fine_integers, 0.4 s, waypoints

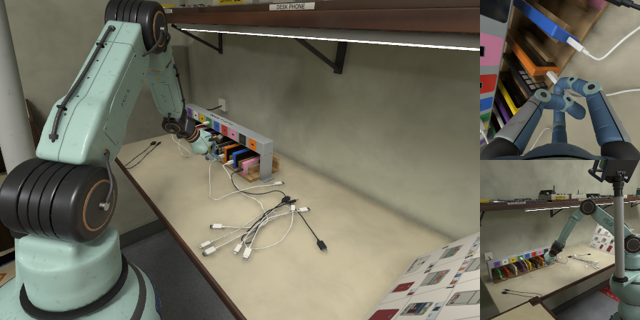R 492 370 53, 65 4 -76, -76 -3 -65, 11, tips 0 29 103, 5 2 143, -6 1 142. Base. Camera -15 -441 536, 54 70 -46, 80 -60 1
49176,36954,5301,-18358,17632,-6427,1083,0,2875,10272,539,182,14312,-567,124,14247,0,0,0

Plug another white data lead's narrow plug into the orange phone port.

49292,36910,5315,-18336,17634,-6456,3214,0,2958,10252,1913,934,14328,-2098,948,14451,37,12,2
